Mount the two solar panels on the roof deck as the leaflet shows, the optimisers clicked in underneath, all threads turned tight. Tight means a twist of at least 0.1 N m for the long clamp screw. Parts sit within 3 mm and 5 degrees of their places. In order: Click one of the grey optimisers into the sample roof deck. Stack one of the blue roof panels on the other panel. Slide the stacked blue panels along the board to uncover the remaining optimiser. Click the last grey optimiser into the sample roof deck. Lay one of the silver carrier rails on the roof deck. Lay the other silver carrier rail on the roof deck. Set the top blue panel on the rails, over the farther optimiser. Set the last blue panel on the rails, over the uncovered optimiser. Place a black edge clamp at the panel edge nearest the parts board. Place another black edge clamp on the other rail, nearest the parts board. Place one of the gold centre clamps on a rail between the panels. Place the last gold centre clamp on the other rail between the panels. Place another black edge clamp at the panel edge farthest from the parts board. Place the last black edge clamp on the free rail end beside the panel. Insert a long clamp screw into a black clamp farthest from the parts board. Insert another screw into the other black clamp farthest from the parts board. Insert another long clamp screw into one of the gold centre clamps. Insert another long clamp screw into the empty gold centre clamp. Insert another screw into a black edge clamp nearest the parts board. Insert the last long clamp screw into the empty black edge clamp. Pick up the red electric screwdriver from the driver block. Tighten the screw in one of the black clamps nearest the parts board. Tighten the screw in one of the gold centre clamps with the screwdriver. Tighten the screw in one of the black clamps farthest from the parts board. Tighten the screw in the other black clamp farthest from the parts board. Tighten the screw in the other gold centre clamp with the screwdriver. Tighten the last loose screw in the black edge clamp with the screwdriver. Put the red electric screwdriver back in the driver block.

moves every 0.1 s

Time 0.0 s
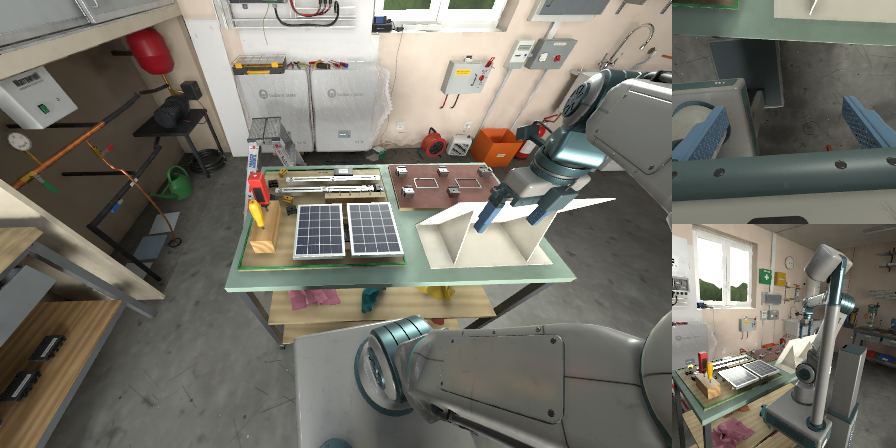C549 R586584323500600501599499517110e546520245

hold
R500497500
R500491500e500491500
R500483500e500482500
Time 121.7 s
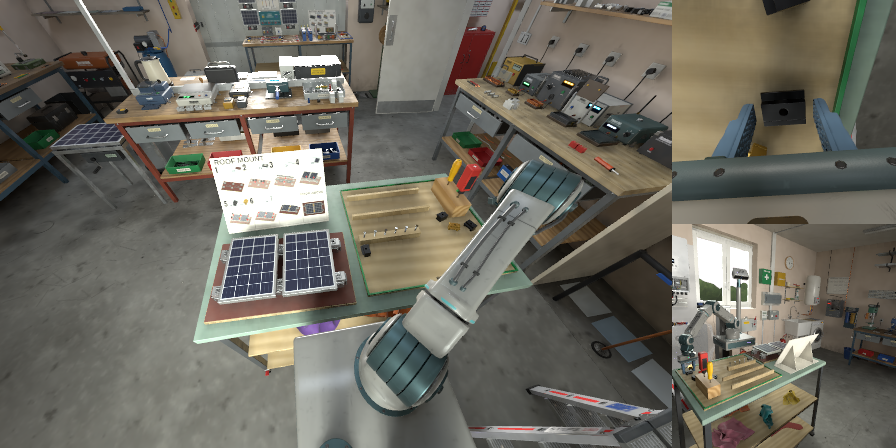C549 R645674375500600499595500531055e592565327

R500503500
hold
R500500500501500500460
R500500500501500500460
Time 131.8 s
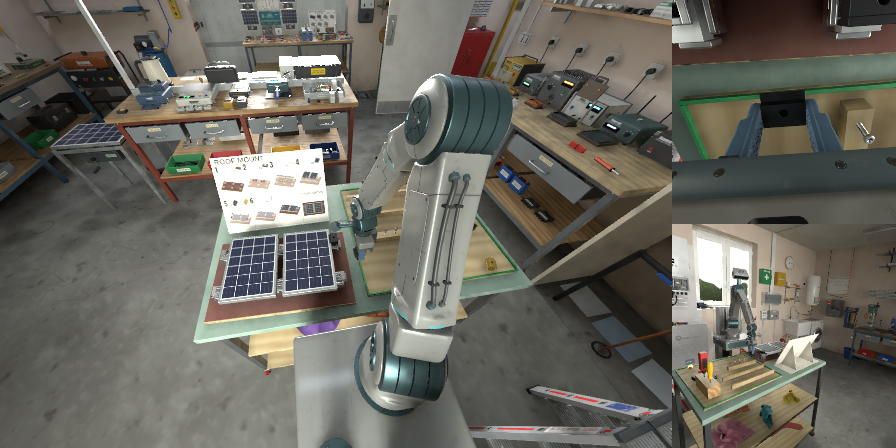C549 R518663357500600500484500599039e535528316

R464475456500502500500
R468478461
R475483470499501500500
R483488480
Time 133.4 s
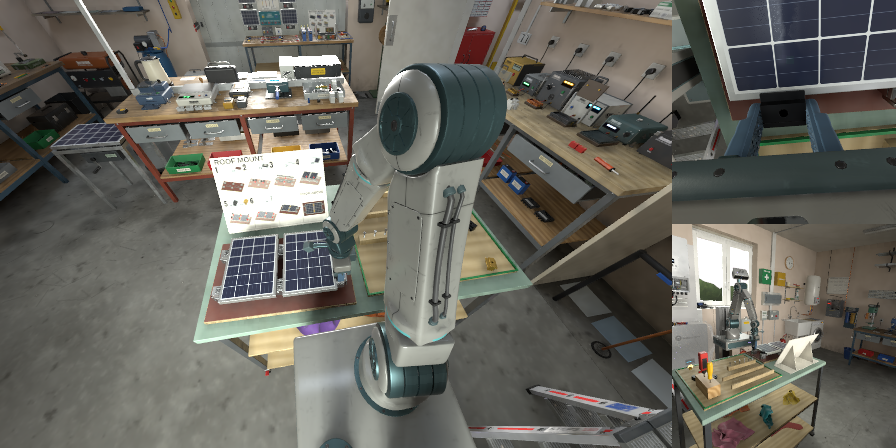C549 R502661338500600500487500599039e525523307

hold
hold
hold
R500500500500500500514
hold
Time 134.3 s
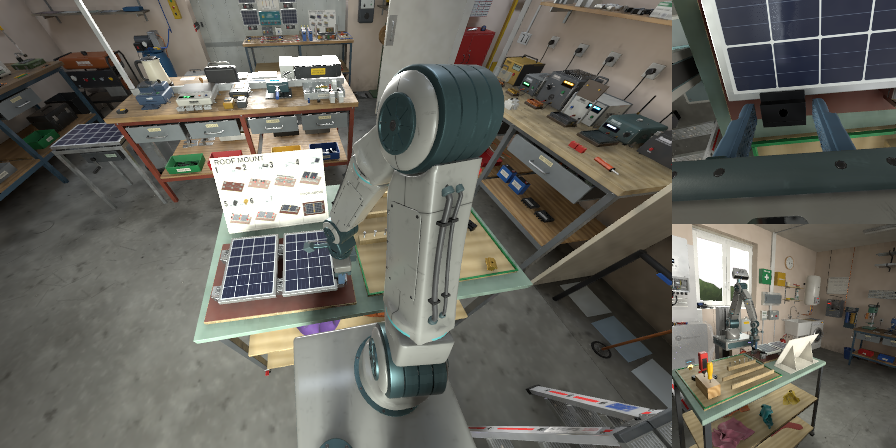C549 R502661338500600500487500599053e526523307

R509479501
R521479502500502500500
R538486504500503500500
R554496506500504500500
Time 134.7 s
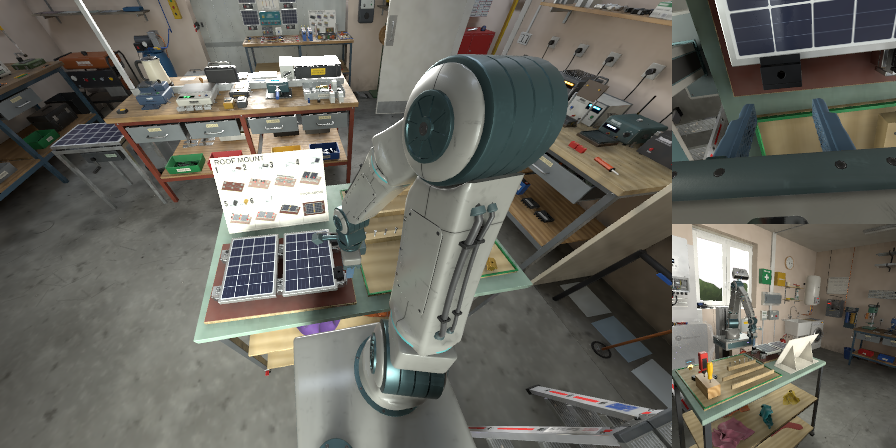C549 R511653339500600500489500599053e531519297

R564503508500505500500
R566505508500505500500
R566505508500505500500
R567505508500505500500
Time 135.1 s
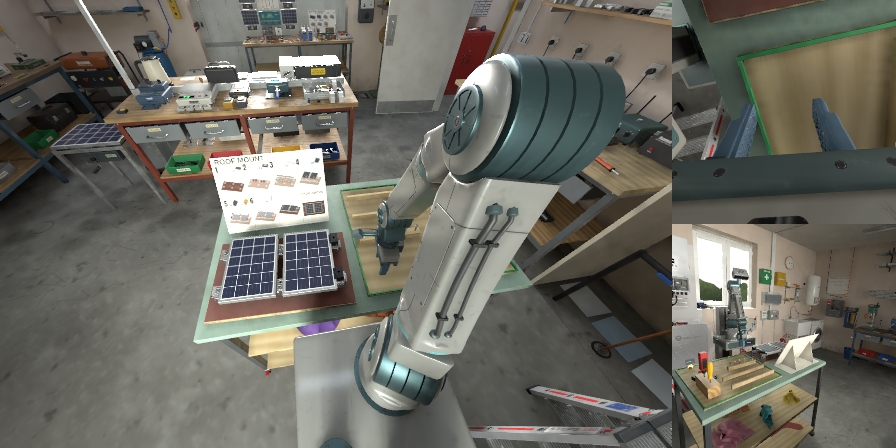C549 R539654342500600500496500600053e541520298

R567505508500505500503
R567506508500505499500
R567506508500505499500
R567505509500505499500
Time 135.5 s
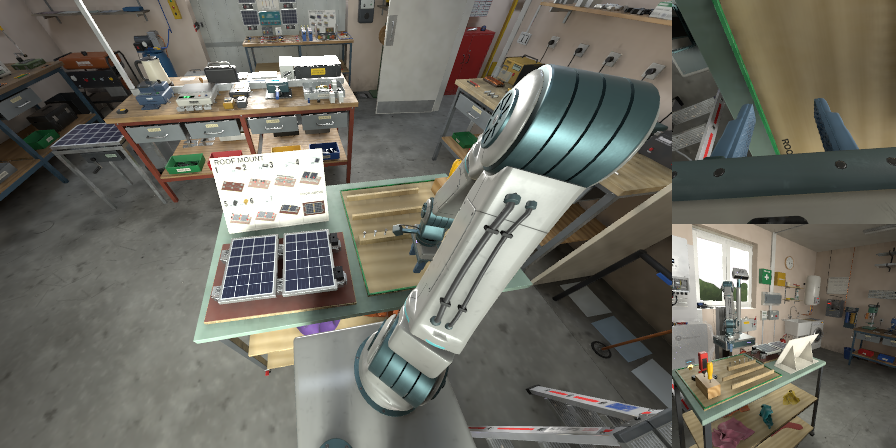C549 R567657346500600500504500600056e554524301

R567505508500505500500
R567505508500505500500
R566506508500506499500
R566506509500505499500
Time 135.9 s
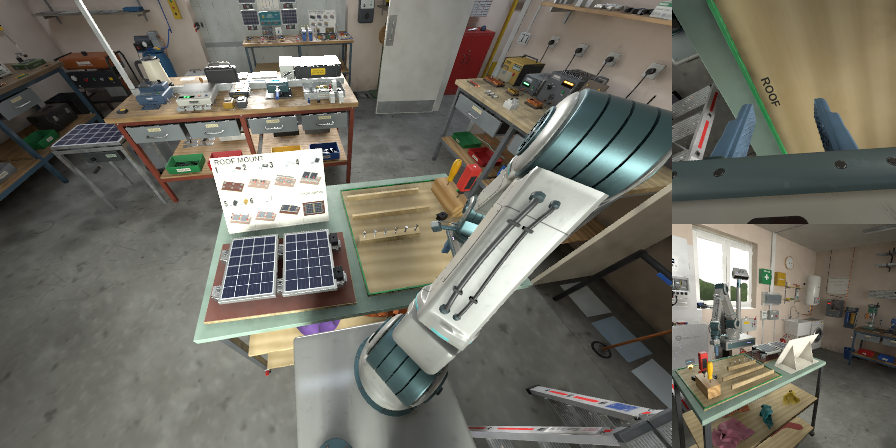C549 R596659349499600500512501599056e568530304

R566505509500505499500
R567505508501505499500
R564505507501505499503
R558505507500505500500
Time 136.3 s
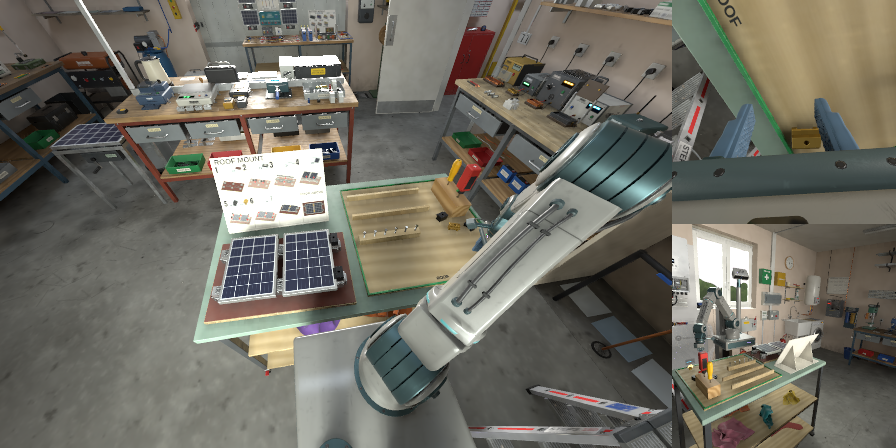C549 R624661353500600500519500598059e583540306

R547504507500504500500
R534503505
R520501502500501499500
R508500501500501499500
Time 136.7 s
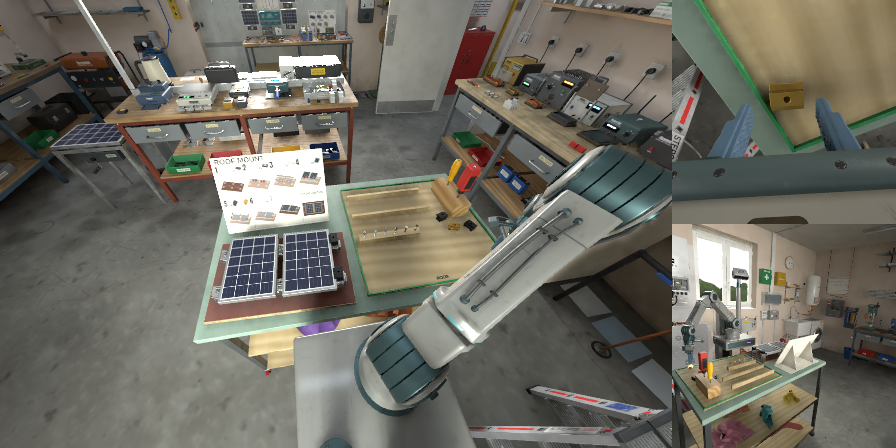C549 R640662354500600500523500597059e591548308

hold
hold
hold
hold
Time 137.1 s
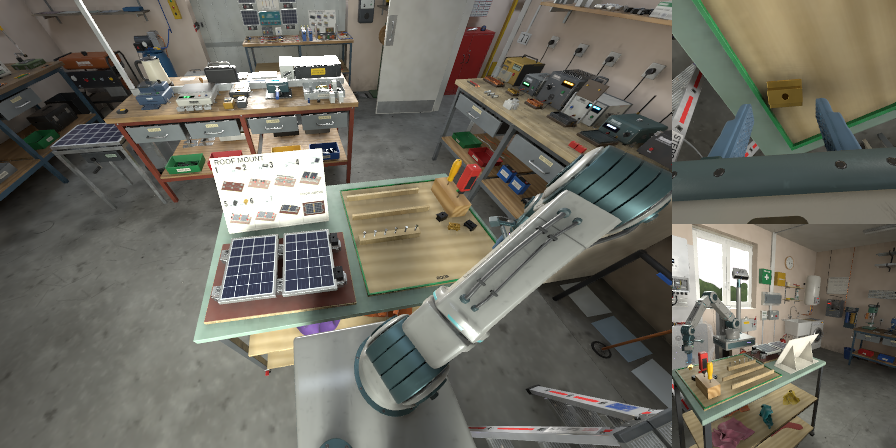C549 R640662355500600500523500597059e591548308

R500507500
R501515501500499500496
R501519501
R501519501
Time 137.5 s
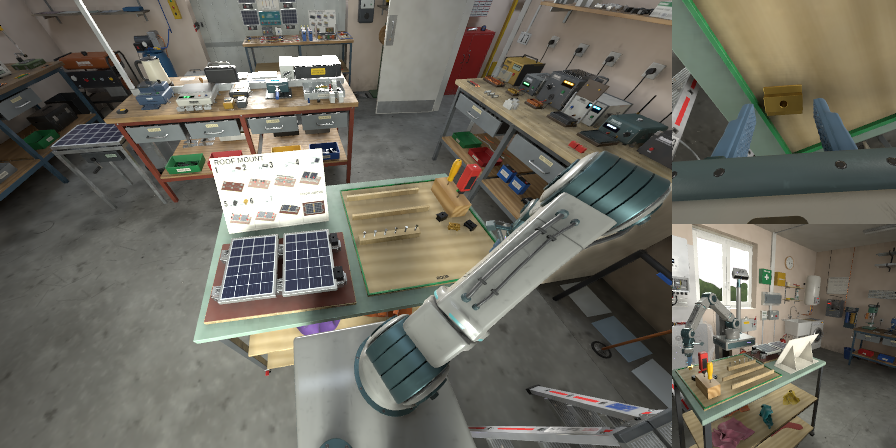C549 R640668355500600500522500597055e593551309

R500516500
R500513500
R500507500
R500503499500500500497
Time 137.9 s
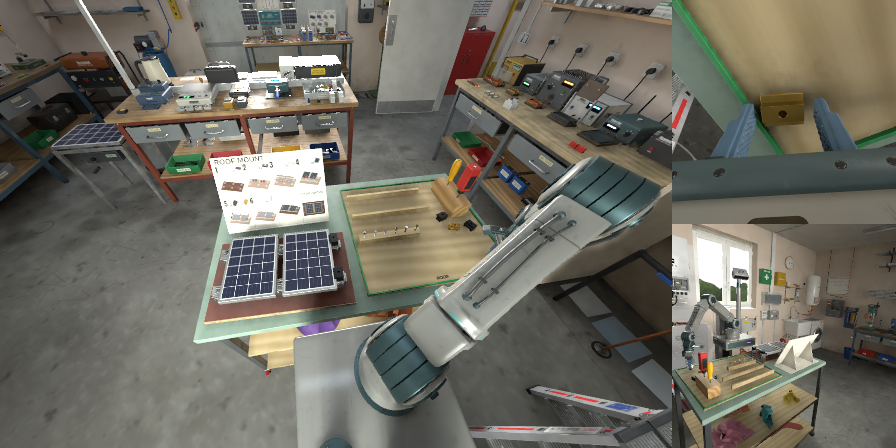C549 R641673355500600500522500598054e595554311

hold
R500501500500500500460
R500500500500500500460
R500500500500500500490
R500500500500500500490
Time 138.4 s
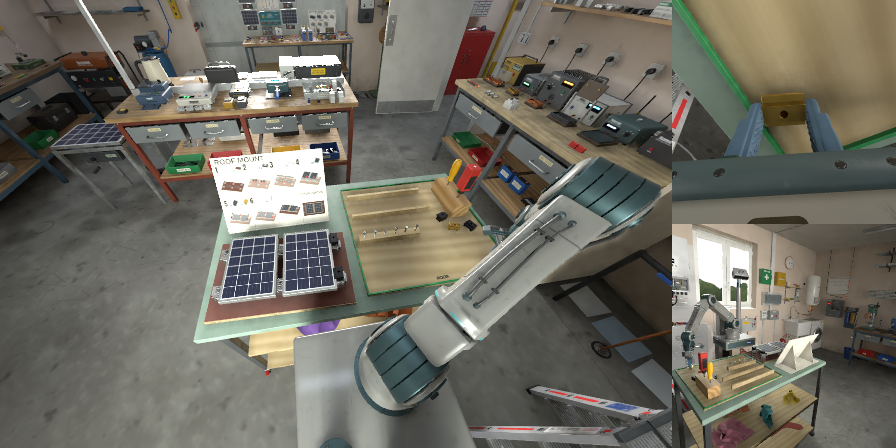C549 R641673355500600500522500598040e595554311

R500500500500500500490
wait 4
R497491500e493493500
R490483499e488485498
R472481496500498500500e480477495
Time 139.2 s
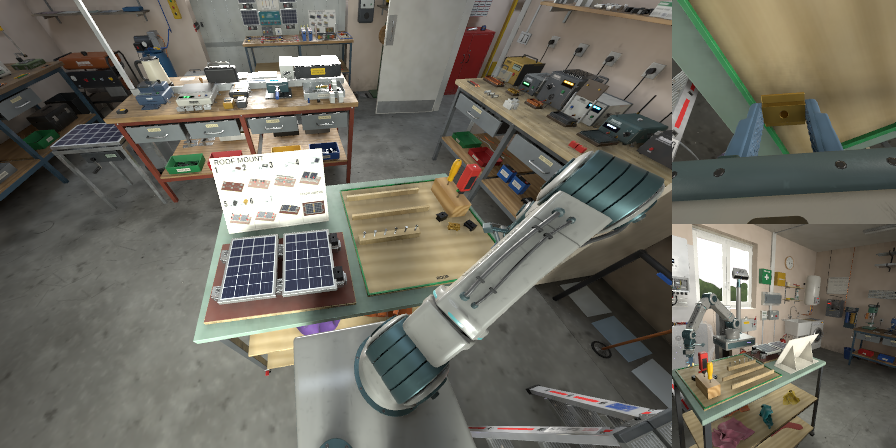C549 R639670355500600500522500598040e593551310

R454486494500497500500
R441488493500497500500
R435488492500497500500
R434489492500496501500
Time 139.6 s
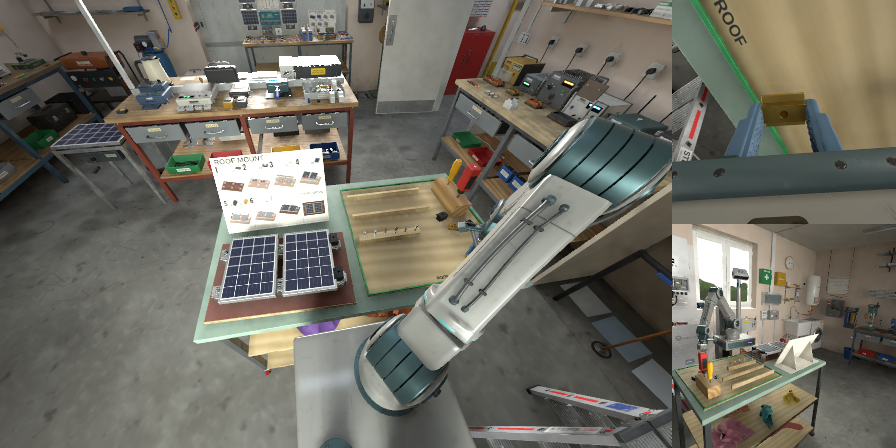C549 R612664351501600500517500599040e580538308

R434490492500496501500
R434490492500496501500
R434489492499496500500
R434489491499496500500
